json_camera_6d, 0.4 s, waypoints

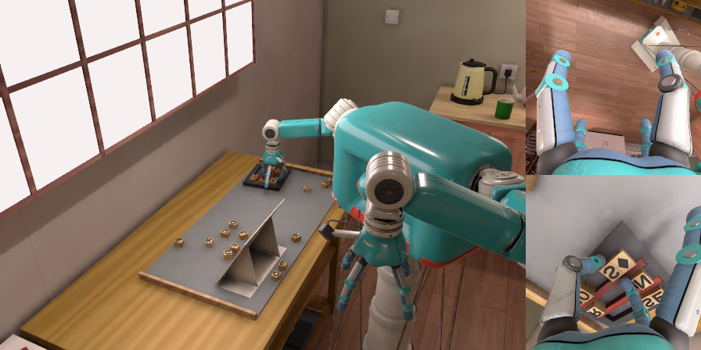R 47 11 2009, 5 88 48, -94 -12 31, 33, tips 0 -23 123, 96 0 108, 0 23 123, -98 0 106. L 191 193 831, 2 87 50, -55 -41 73, 126, tips 0 73 123, 73 0 123, 0 -73 123, -73 0 123. Base. Camera 1043, -2 -87 -49
{"right": {"position": [0.047, 0.011, 2.009], "rotation": [-0.330, 0.469, -0.819, -0.943, -0.117, 0.313], "gripper": 0.033, "thumb": [0.000, -0.023, 0.123], "index": [0.096, 0.000, 0.108], "middle": [0.000, 0.023, 0.123], "ring": [-0.098, 0.000, 0.106]}, "left": {"position": [0.191, 0.193, 0.831], "rotation": [-0.838, 0.284, -0.466, -0.545, -0.406, 0.733], "gripper": 0.126, "thumb": [0.000, 0.073, 0.123], "index": [0.073, 0.000, 0.123], "middle": [0.000, -0.073, 0.123], "ring": [-0.073, 0.000, 0.123]}, "base": [0.000, 0.000, 0.000]}

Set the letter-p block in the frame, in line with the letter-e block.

{"right": {"position": [0.041, -0.004, 1.992], "rotation": [-0.330, 0.469, -0.819, -0.943, -0.117, 0.313], "gripper": 0.033, "thumb": [0.000, -0.023, 0.123], "index": [0.098, 0.000, 0.106], "middle": [0.000, 0.023, 0.123], "ring": [-0.098, 0.000, 0.107]}, "left": {"position": [0.191, 0.193, 0.831], "rotation": [-0.838, 0.285, -0.466, -0.545, -0.406, 0.733], "gripper": 0.126, "thumb": [0.000, 0.073, 0.123], "index": [0.073, 0.000, 0.123], "middle": [0.000, -0.073, 0.123], "ring": [-0.073, 0.000, 0.123]}, "base": [0.000, 0.000, 0.000]}
